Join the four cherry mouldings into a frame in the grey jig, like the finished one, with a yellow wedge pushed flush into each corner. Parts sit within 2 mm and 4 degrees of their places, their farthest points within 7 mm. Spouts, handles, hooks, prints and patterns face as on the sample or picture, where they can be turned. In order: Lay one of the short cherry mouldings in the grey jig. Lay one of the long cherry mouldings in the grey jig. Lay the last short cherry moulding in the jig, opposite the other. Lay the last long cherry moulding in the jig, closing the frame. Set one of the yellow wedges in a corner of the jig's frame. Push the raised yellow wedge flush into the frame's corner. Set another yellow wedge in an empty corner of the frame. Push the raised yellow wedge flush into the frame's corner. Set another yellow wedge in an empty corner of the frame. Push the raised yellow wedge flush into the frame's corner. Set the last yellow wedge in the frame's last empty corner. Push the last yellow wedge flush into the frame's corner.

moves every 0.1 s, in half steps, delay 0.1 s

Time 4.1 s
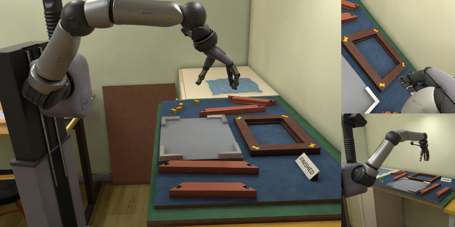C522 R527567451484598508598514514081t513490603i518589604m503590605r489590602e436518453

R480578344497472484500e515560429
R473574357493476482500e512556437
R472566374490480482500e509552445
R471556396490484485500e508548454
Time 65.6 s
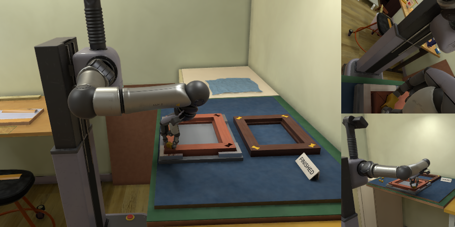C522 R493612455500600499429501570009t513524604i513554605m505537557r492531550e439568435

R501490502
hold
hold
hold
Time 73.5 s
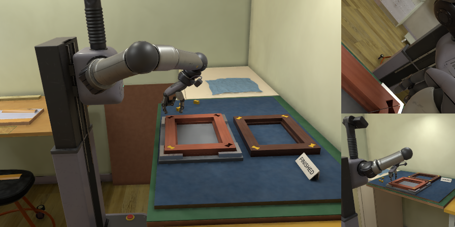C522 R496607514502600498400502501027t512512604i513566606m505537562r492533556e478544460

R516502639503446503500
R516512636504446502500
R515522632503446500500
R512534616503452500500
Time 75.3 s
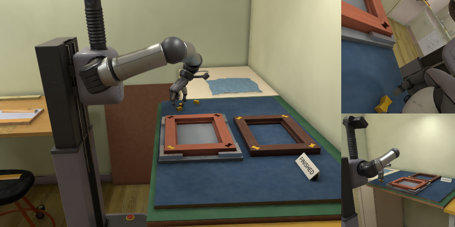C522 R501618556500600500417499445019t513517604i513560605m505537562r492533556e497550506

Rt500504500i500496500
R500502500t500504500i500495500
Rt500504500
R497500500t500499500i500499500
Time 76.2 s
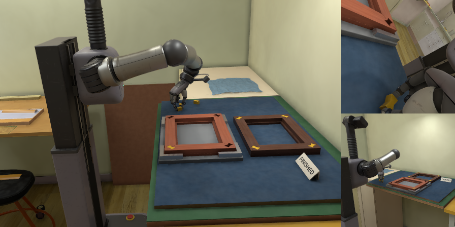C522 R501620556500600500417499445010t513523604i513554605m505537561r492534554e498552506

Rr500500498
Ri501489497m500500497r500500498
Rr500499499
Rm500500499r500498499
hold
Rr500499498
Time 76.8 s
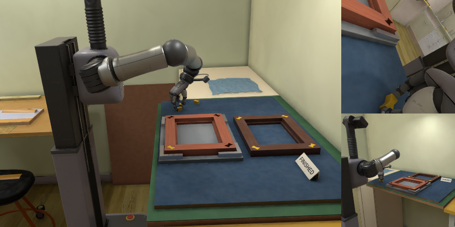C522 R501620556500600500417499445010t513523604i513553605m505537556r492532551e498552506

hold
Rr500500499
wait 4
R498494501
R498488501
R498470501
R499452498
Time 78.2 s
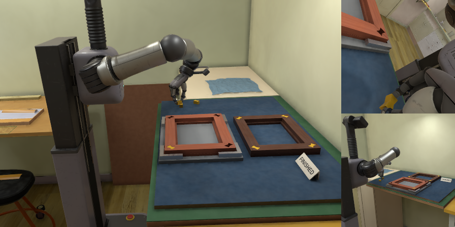C522 R501611554500600500417500444010t513523604i513553605m505537556r492532549e496547504

R475480397500488500500
R474490383500486500500e472488390
R471496377498484501500
R471500380498484501500
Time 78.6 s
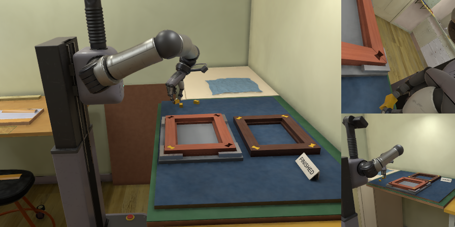C522 R498607542500600500420500440010t513523604i513553605m505537556r492532549e493542489

R473510392498486501500
R476518410498488501500
R485520439
R491516465
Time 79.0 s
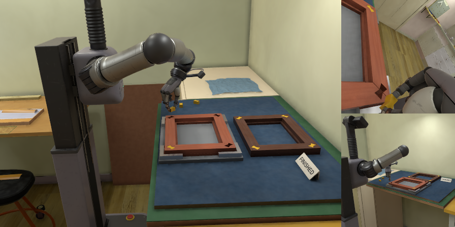C522 R493608520499600500426500432009t513523604i513553605m505537556r492532549e486542473

R495508485500498500500
R497504497
hold
hold
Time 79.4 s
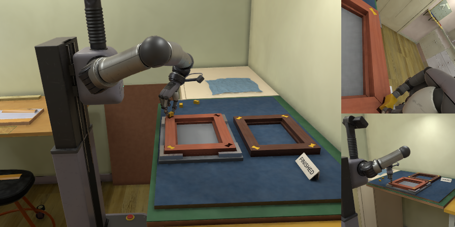C522 R492610515499600500428499431009t513523604i513553605m505537556r492532549e484543469

R500500503499500498500
R498502504497500497500
R498504504
R498504504
hold
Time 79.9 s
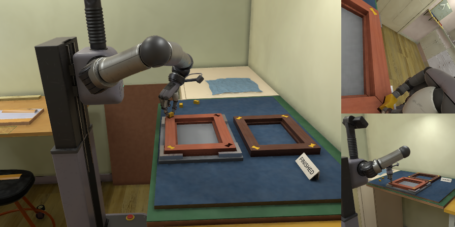C522 R492610515500600499428500431009t513523604i513553605m505537556r492532549e484543469

R498502501
R498504501
R498506501
R500506503
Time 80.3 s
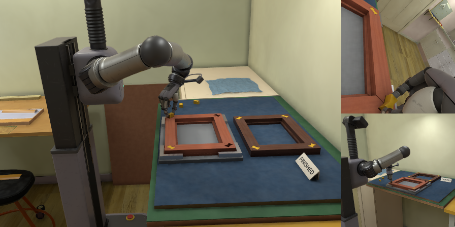C522 R492611515500600499428500431009t513523604i513553605m505537556r492532549e485544469

R500506503
hold
hold
hold
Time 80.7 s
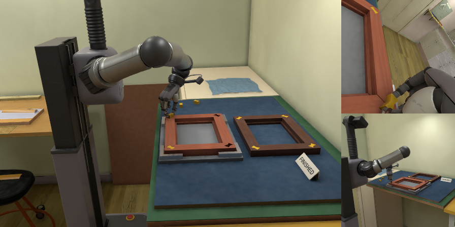C522 R492612516501600499428500431009t513523604i513553605m505537556r492532549e485544470

R498500501t501506499i501494499
R498498501t499500500i500499500
R498492501t500498500i500501500
R497486500t500497500i500503500
R495480497499500498500t500497500i500504500
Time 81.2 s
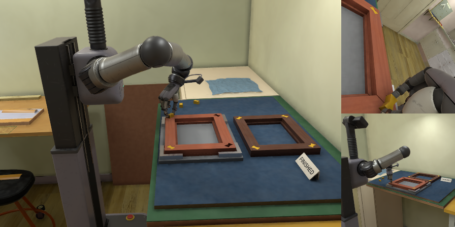C522 R492611515500600499428500431012t512521605i513555606m505537556r492532549e485544469

R489478493497500497500t500493500i500509500m500500502r500500502
R481482487t500492500i500510500m500499503r500501504e487498485
R476488481496500498500m500500504r500502505
R473496478m500500504
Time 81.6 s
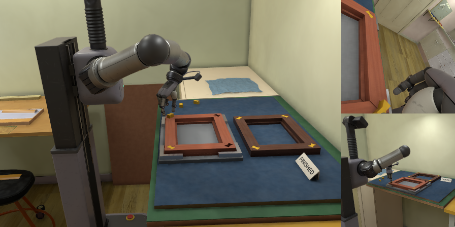C522 R490608514502600498428500431023t512514605i513564606m505536559r492532552e483542468

R477500480r500501503
R484502487
Rm500500501
hold
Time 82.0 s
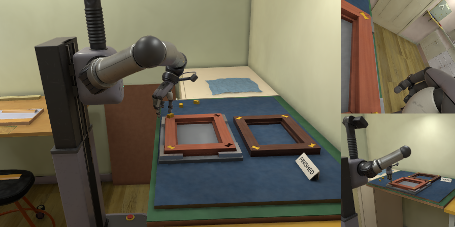C522 R487608511502600497428499431027t512512604i513566606m505537562r492533555e480543464

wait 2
R501504502
R501508502
R500512500
R498512501
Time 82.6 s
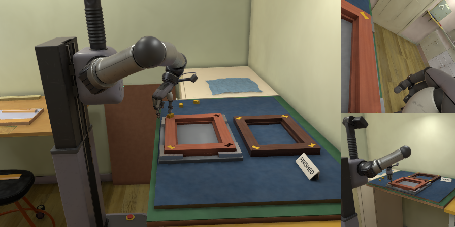C522 R487609510502600497428499431027t512512604i513566606m505537562r492533555e480543464

R498516501
R498520501
R498522501
R498524501
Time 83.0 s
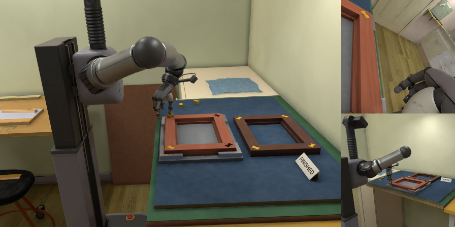C522 R487610510503600497428500431027t513512604i513566606m505537562r492533555e480543464

R498524501
R498524501
R498524501t500501501
R500524503
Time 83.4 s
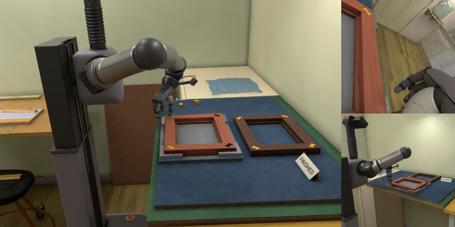C522 R487612510503600498428500431028t512511604i513566606m505537562r492533555e481544464

R500526503
R500530500t500501501
R500534500
R502538499
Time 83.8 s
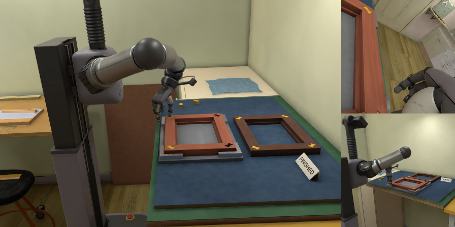C522 R486613511504600498428502431027t513512604i513566606m505537562r492533555e481544464

R503500500498500504500
R506502500500500500500t499501501
R506502500498500501500
Rt500501500
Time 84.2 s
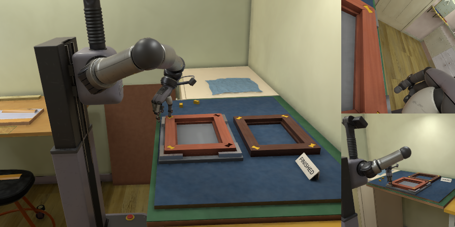C522 R487613510506600500428504431026t512513605i513566606m505537562r492533555e480544463

Rt501499500
hold
R501498502
R501486502t501499500
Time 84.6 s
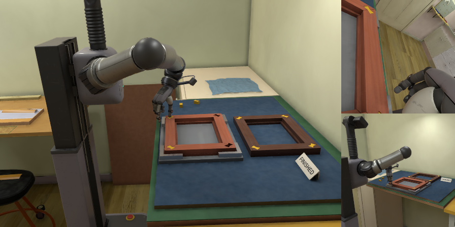C522 R487613510506600499428504431025t512513605i513566606m505537562r492533555e480544463

R500474503
R500460503
R498460504
R500472503
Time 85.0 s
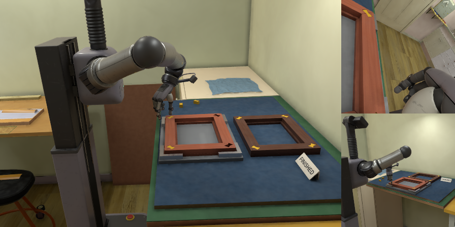C522 R487609510505600499428503431026t512512605i513566606m505537562r492533555e479542463

hold
hold
hold
R501500507500502500500
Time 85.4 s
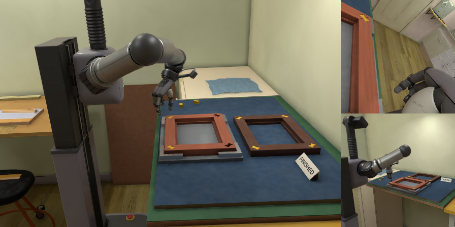C522 R487606510505600499428503431026t512512605i513566606m505537562r492533555e478541463

R505500515500508500500
R517500535500522500500
R529500559501536502500
R544500586501554502500e546504563
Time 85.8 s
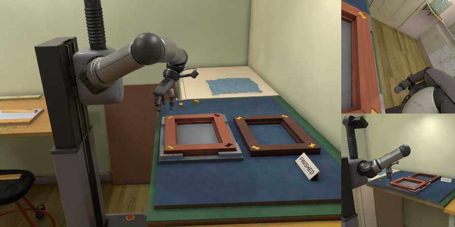C522 R489606513505600499423503436026t512512605i513566606m505537562r492533555e480541465

R554500606501566502500e551510575
R560500617501574502500
R563500623503576503500
R561498624503576503500
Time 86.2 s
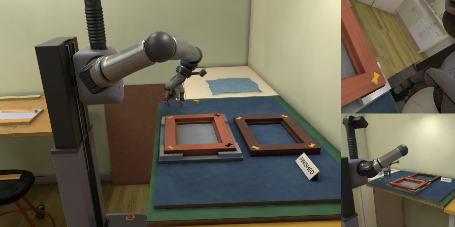C522 R498606530503600498405502469026t512512605i513566606m505537562r492534555e488541476

R561498624503576500500
R563500623503578500500
R563504623503578500500
R563516620503578500500
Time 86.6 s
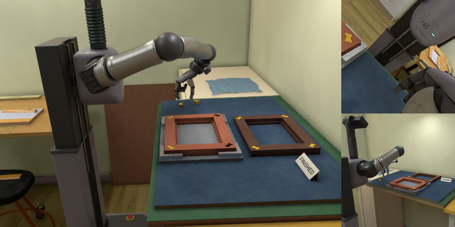C522 R509606551501600498401501513026t512512605i513566606m505537562r492534555e494544490

R560530617504574499500
R553540602504566499500
R543546584504554499500
R527538556502536499500
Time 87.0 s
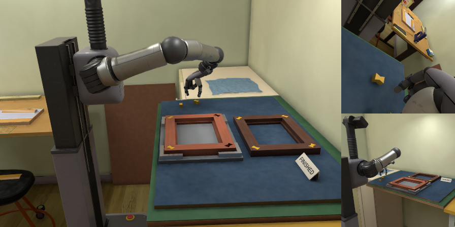C522 R519611570499600499414500552026t512512605i513566606m505537562r492534555e497549503

R514526532502522499500
R506512513
hold
hold
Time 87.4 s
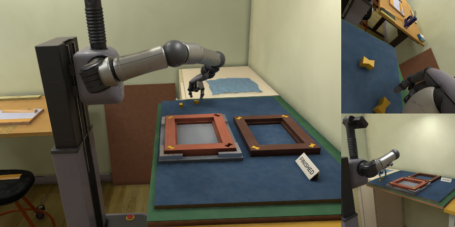C522 R522615575500600500422500562026t512512605i513566606m505537562r492534555e498553507

hold
R498508501t500505500i499495500
R497518503
R498526504t500506500i500494500
R498528504t500506500i500493500
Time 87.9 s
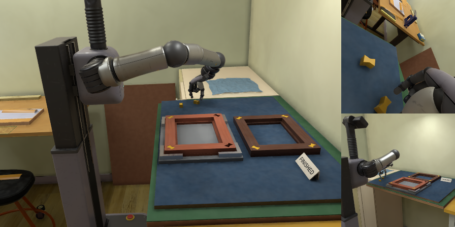C522 R522616575500600500422500563023t513514605i512564606m505537562r492534555e498553507

Rt500505500i500493500
R498510501t500505500i500493500
Rt500506500i501493500
Ri501493500
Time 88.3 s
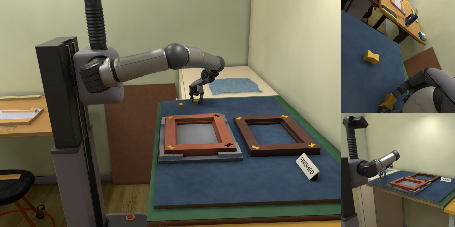C522 R522620576500600500422500562012t513521605i512556606m505537562r492534555e498555508

Rt500504499i501494499
R498502501t501508497i501491496m500500498r500501498
Rt501512496i502487495m500500497r500500497
Rt501513496
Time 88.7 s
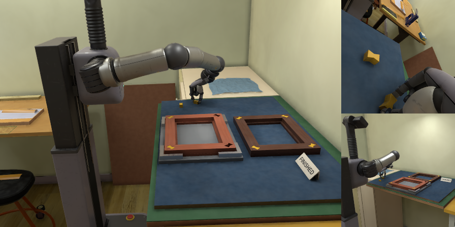C522 R522620576500600500422500562010t513522605i513553606m505537562r492534555e499555508

Ri502489497m500500497r500500498
Rt501512497m500500497r500500498
Rr500500498
Ri501488496m500500497r500500498
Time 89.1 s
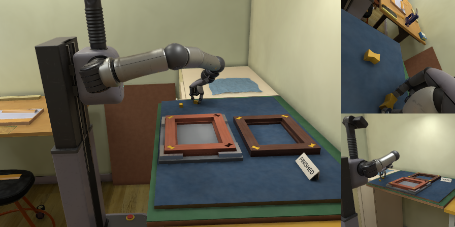C522 R522621576500600500422500562009t513523604i513553606m505537558r492534551e499555508

Rm500500498r500498499
Rr500498499
hold
hold
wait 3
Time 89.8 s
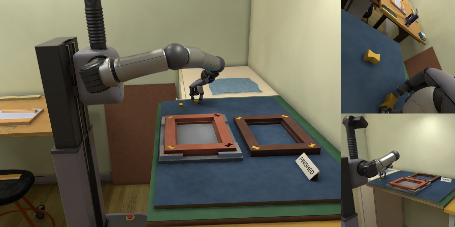C522 R522621576500600500422500562009t513523604i513553605m505537555r492532550e499555508

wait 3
R498496501
R498488501
R498470501
R499452498
R499440490e494474484
R505436478e494474474
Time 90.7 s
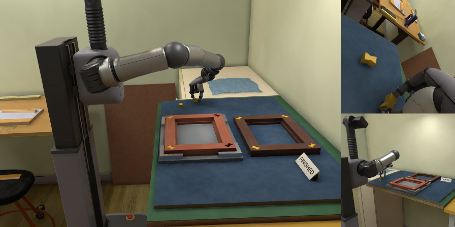C522 R522617576500600500422500563009t513523604i513553605m505537555r492532550e498553508

R511448454500502500500
R518462429500504500500
R523478404500506500500
R527488387500506500500
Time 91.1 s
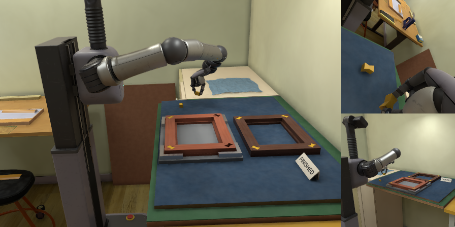C522 R524608569500600500423500563009t513523604i513553605m505537555r492532550e497549502

R528496379500508500500
R529500377498508501500
R529500377
R529500377497506500500
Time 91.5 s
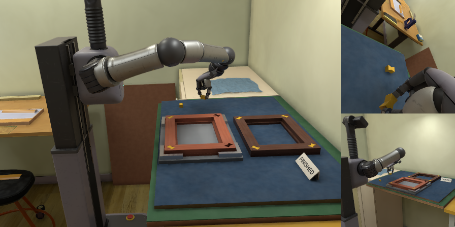C522 R528607550500600501425500567009t513523604i513553605m505537555r492532550e495548488

R529500377499506498500
R529502380500508500500
R527510396500506500500
R521518414
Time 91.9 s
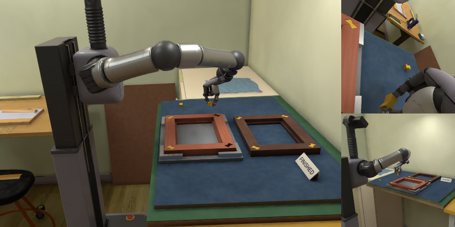C522 R534607529500600500428500569009t513523604i513553605m505537555r492532550e491549477

R514520443497504500500
R507514468
R502508487
R499502496500500500500
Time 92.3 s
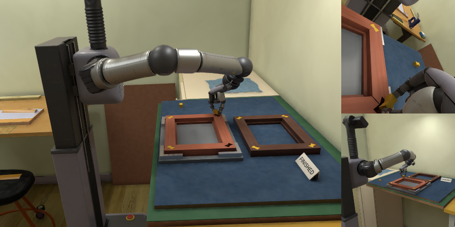C522 R537610517500600500430500571009t513523604i513553605m505537555r492532550e490551473

hold
hold
hold
hold
